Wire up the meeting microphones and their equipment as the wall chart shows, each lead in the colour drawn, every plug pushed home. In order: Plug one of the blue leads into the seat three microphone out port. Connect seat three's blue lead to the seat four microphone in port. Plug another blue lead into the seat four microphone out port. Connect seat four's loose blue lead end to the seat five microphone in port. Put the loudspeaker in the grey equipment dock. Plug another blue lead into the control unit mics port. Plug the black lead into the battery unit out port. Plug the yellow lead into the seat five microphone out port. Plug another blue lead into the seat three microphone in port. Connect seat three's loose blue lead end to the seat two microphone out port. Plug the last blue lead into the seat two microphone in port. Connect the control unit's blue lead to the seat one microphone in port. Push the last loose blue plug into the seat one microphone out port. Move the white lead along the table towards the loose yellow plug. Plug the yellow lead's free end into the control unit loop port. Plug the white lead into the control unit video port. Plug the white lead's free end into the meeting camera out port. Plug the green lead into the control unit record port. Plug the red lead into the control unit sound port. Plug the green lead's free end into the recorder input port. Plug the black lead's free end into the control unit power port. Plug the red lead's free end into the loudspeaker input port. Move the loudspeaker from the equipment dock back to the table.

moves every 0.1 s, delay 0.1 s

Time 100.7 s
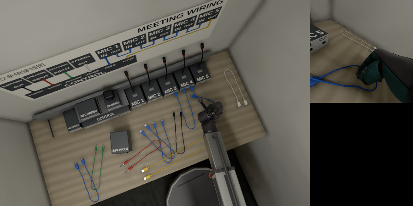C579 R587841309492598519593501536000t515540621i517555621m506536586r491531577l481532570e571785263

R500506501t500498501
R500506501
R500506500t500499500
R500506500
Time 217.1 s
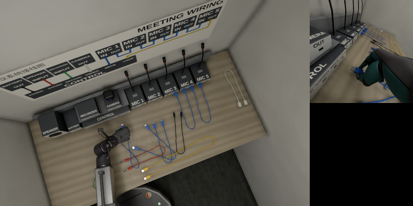C579 R449837275488594532594500534000t515537621i516562622m507532576r492529571l484529562e436784223

R494514517
R496508512
R497506509
R498504506
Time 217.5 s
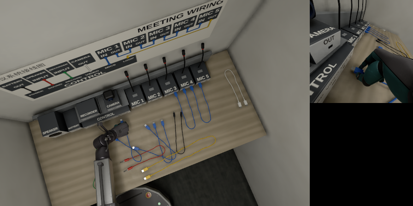C579 R447842281488594532594500534000t515537621i516562622m507532576r492529571l484529562e434788229

R498503504
hold
hold
hold
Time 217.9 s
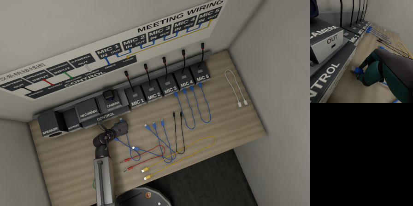C579 R446843282488594532594500534000t515537621i516562622m507532576r492529571l484529562e433789230

hold
hold
hold
hold
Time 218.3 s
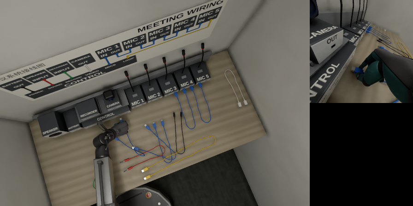C579 R446843282488594532594500534000t515537621i516562622m507532576r492529571l484529562e433789230

hold
hold
hold
hold
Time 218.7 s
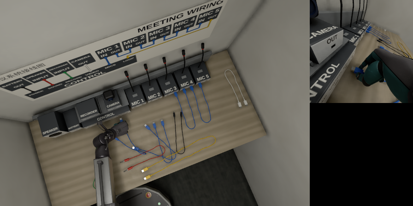C579 R446843282488594532594500534000t515537621i516562622m507532576r492529571l484529562e433789230

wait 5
R499500501500501500500
R498500503500502500500
R497500505499502500500
R496500505499502500500
R496500505499502500500
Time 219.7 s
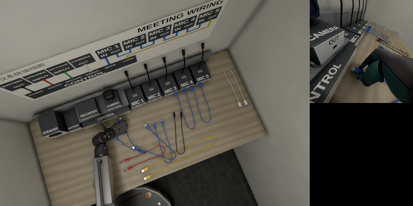C579 R445843283489594532595500531000t515537621i516562622m507532576r492529571l484529562e432789231

R498500505
R499500505
R499500505
R499500504
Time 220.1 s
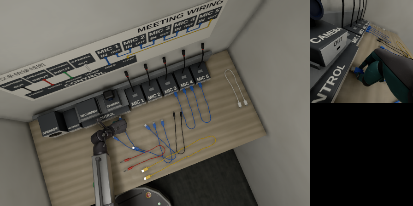C579 R444843285490594531595501530000t515537621i516562622m507532576r492529571l484529562e430789235

R499500503
R499500503
R499500503
R499500503
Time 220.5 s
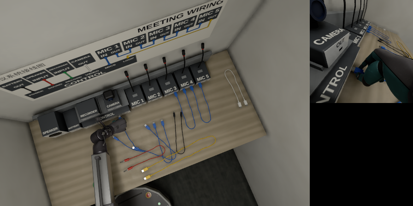C579 R444843286490594531595501530000t514537621i516562622m507532576r492529571l484529562e430789236

R499500504500501500500
R499501504500502500500
R498501505501503500500
R498501506
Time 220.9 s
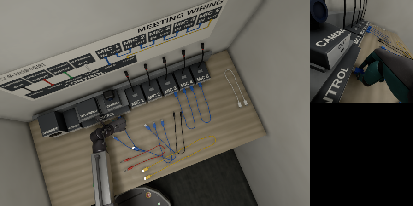C579 R444843287490594532596500528000t513537621i516562622m507532576r492529571l484529562e429789237

R498501506500502500500
R497501506500503500500
R497501507500503500500
R496501508500502500500
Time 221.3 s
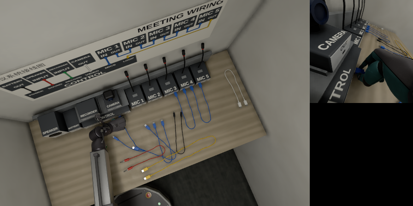C579 R443843289492594532597500524000t510538621i516563622m507532575r492529571l484529562e428789240

R496501509
hold
R497502507
hold
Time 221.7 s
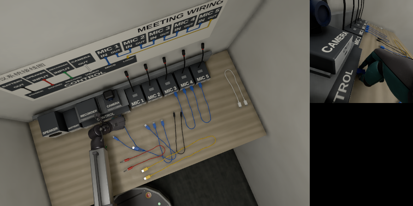C579 R443842289492594532597500522000t507539620i516563622m507532575r492529571l484529562e427789241

hold
R500501501
hold
R499502502
R499501503500500500500
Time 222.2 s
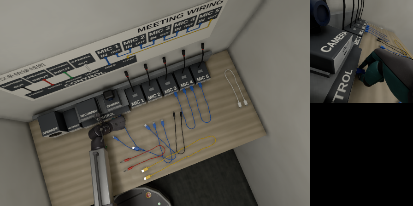C579 R443842289492594532597500523000t508539620i516563622m507532575r492529571l484529562e427789241

hold
hold
R498502502500500500500
R497502502500502500500
R497502503500504500500
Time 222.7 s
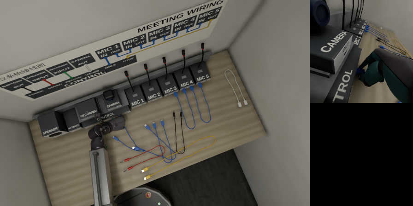C579 R443843289493594532598500521000t508539620i516563622m507532575r492529571l484529562e427789241

R497501504
R497501505
R496502506
R496502507
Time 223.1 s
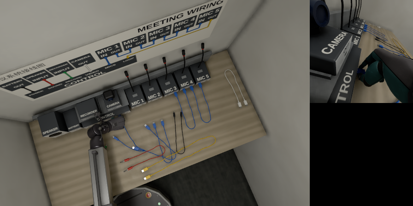C579 R443843290494595532598500518000t508539620i516563622m507532575r492529571l484529562e426789242

R496502507501500500500
R496501507
R496502508
R500501501500500500500
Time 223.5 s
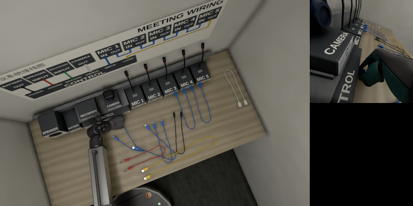C579 R442843290494594533598500518000t506539620i516563622m507533575r492529571l484529562e425789243

hold
R501501500
hold
hold
hold
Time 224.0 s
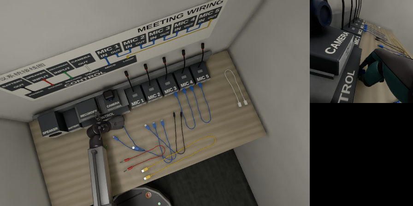C579 R442843290494594532598500518000t508538620i518563623m507532575r492529571l483529562e425789243

Rt508519492i503480494r500500498l500500501
Rt502505499i501495499r500500499
Rt500499500i499500500r499500500l501500500
R500501501i499501500r499500500l501500500
Rt500499500r500499500
Ri500501500r500500499
Rt501497500i500503500r500500499
Rt504490500i499508500m500501504r500501502l500501502
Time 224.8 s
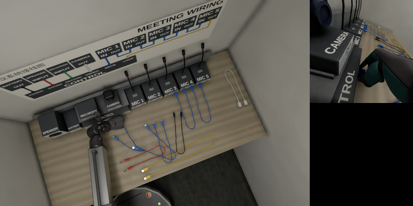C579 R442843290494594533598500518000t507536621i517565623m507532575r492529571l483529562e425789243

Rt507488501i499508500m500502508r500501503l499502506
Rt506492501m500503509r500501503l499502505
Ri499502500m500501503r500501503
Rt503499501i499499500m500501503r500501503l500501502
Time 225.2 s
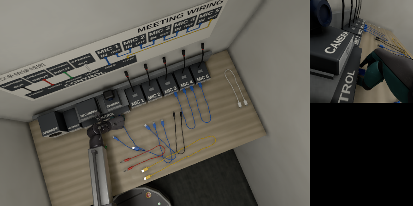C579 R442843290494594533598500518013t512526621i516573623m507535584r492530575l482530567e425790243

Rm500501503l500501502
Rt504498501i500497500r500501502l500502504
hold
hold
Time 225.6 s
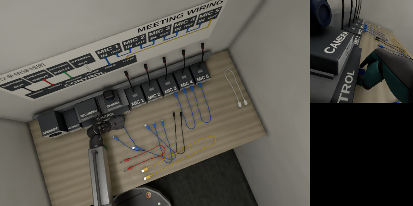C579 R442843290494594533598500518012t513526622i515571623m507535586r492531578l482532569e425789243

R500498500t505498501
R500492498
R500486496t505498500
R500482494
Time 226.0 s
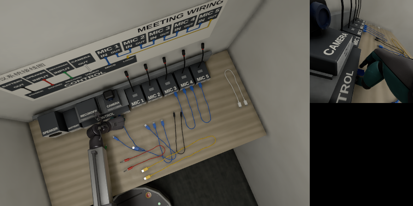C579 R442840289494594533598500518013t516525623i515570623m507536587r492531578l482532570e425787241

R501483495
R501490497t499500500
R501497499t497501500
hold
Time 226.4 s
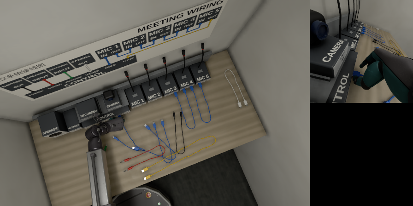C579 R442835287494594533598500518014t518524622i515570623m507536587r492531578l482532570e426783240

hold
R503498492
R506496484
R509494478
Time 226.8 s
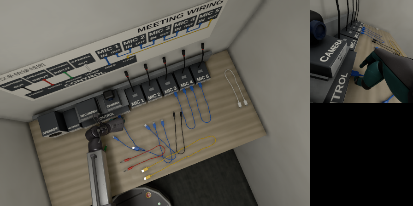C579 R444835284494594533598500518013t515525622i515570623m507536587r492531578l482532570e427782236

R509494477
R507495479
R506496484
R504498491
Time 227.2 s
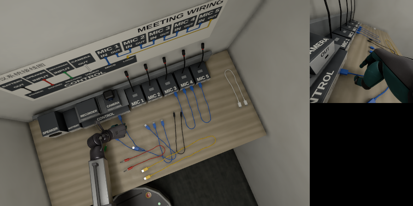C579 R447832276494594533598500518013t515525622i515570623m507536587r492531578l482532570e430780228

hold
hold
hold
Rt500499500i500502500
Rt499492502i499510500
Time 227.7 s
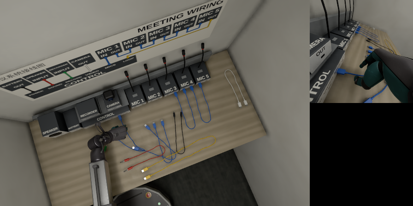C579 R447832275494594533598500518013t515525622i515570623m507536587r492531578l482532570e430780227

Rt499480502i499522498
Rt500474501i500528496
Rt501475499i501524496
Rt500482498
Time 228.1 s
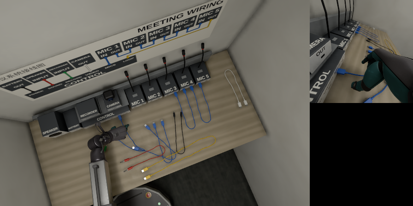C579 R447832275494594533598500518046t515504624i515594621m507536587r492531578l482532570e430780227

Rt500490498
hold
hold
R513500503t500503500i500497501
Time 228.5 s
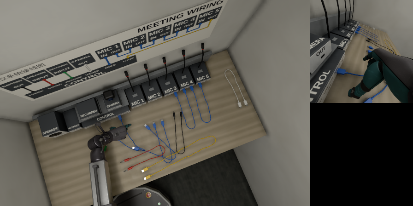C579 R447832275494594533598500518064t515490622i516603619m507536587r492531578l482532570e430780227

R527500505t500507500i500494502
R541500506501501501500t500510500i500491503
R548500507503502501500t500511500i499490503
R553500508503503500500t500510497i499490497
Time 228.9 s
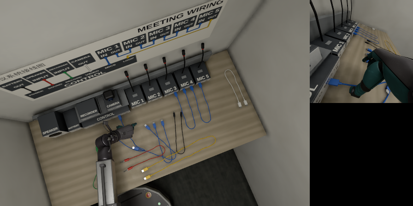C579 R460832277494594534599501517053t515498622i516596621m507536587r492531578l482532570e439780228

R555500508503503500500t500511489i500489491
R556500508503503500500t500510487i501489485
R555501508503503500500t501509488i502490486
R555501508503503499500t501509492i501490491
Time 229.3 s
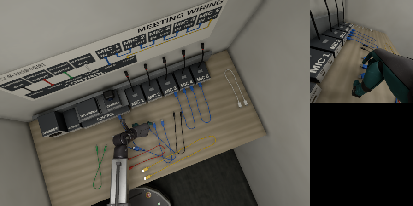C579 R485832281494592538599501513030t515513610i516580609m507536587r492531578l482532570e462780231

R556500508503504499500t501509495i501490497
R556500508503504500500t501510496
R555501509504503500500t501509498i500495500
R555503509504503499500t501504499i501496500
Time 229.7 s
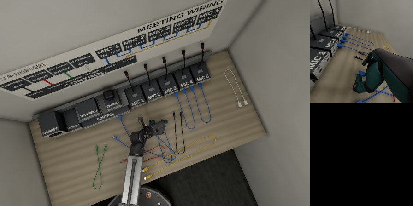C579 R509832285496590543600501508014t517524604i517571606m507536587r492531578l482532570e481782234

R553507508503503499500t501503500
R550514507503503500500t500501500
R543519506503503500500
R535520506502503499500t500502499i501495498m500500499r500500498l501500499
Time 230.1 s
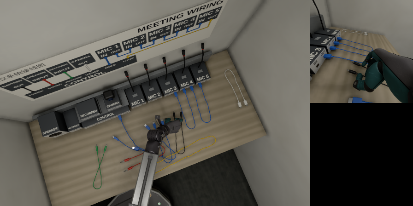C579 R530838288498589546600501504010t517527604i518568605m507536587r492531578l482532570e498787237

R527518505502503499500t500499500i500499500m499501500r500500499l500500501
R520514503t500501499i500498499l501500500
R514509502t500500501i499502500l500500501
R507505501t500501500i499502500
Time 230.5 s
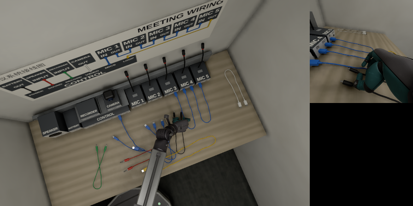C579 R539844290499588548600500502008t517528604i518566605m506536586r492532578l482532570e506793239

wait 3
R499500501
hold
R499500501
hold
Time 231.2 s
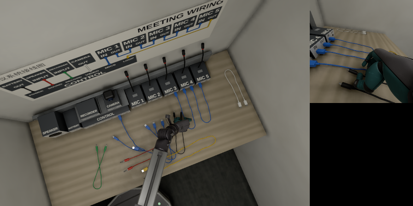C579 R540844290500588548600500501009t517529604i518567605m506537587r492532578l482532570e506794239

hold
R499501500t500503500i500497500
R499502499t500505500i500496500
R498504498501500500500i500496500
R499504497t500501499i500498499
R499504497t501505497i501494497m501499497r500499497l501500498
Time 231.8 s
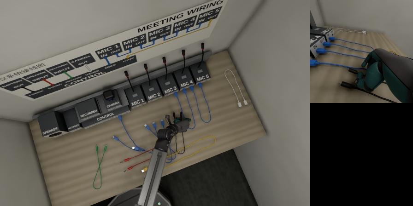C579 R539845290499587549600500502003t517532604i518564605m506537587r492532578l482532570e506795239

R499504497t500499500i500498500m501500500r499500500l500501500
R499505498t501500500i500497499
R499505498t500506498i501493497m500499498r500499498l501500499
R499504499t500500501i500501501m499500501r500500501l501500501
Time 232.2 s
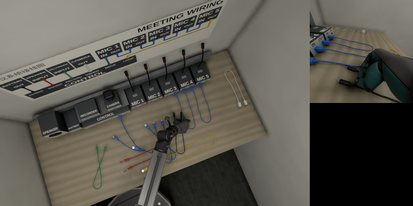C579 R539847288499587549600500501000t518534603i519561604m507536586r491531578l481533570e506797237

R499504499500501499500
R499505499r500500501
R499506500500500500500
R500506500
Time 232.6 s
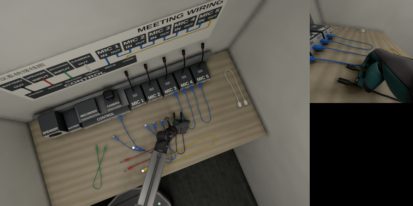C579 R539849288501587549600499501000t518534604i519561605m506536587r491531578l482532570e505798237

R500505500
R499504500
R499504500
hold
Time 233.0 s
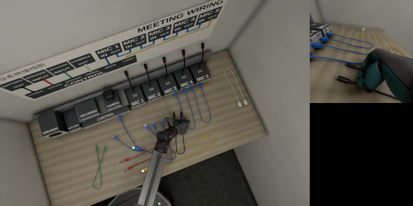C579 R539851287500587549600499501000t518534604i519562605m506536587r491531578l482532570e505800237

R500502501
R500502501t499500500
hold
hold
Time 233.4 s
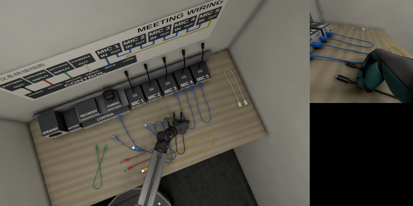C579 R539852287500587549600500501000t518534604i519562605m506536587r491531578l482532570e505801237

hold
Rt498496500i499504500
R500499501t498493500i498507500
Rt498492500i498508500
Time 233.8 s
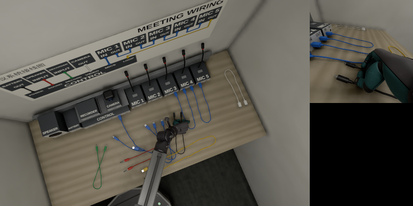C579 R539852287500587549600500501002t518533604i518563605m506536587r491531578l482532570e506800237

Ri499504500
Rt499496500i500500501
R499500500
R499500502i500499500
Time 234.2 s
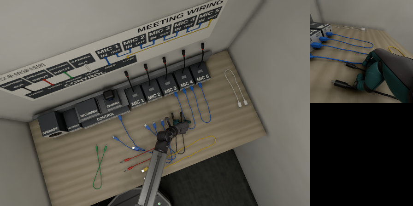C579 R539851287500587549600500501011t517526604i517568605m506536587r491531578l482532570e506800237

R499500504t500500501
R499500506
R499500507t501501501
R500501507t501502500
